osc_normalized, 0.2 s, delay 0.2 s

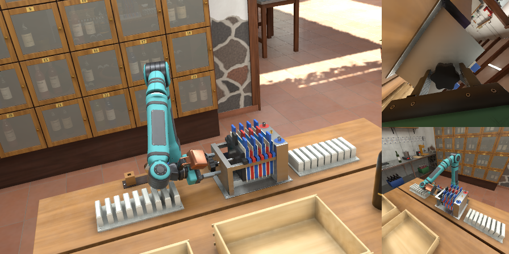R 515 189 996, -28 95 -12, -80 -16 58, 66. Base. Camera 1771 102 1829, -89 1 -46, 7 99 -12

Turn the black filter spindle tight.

[0.006, 0.000, 0.002, 0.135, -0.645, 0.001, -0.19, 0.000, 0.000, 0.000]
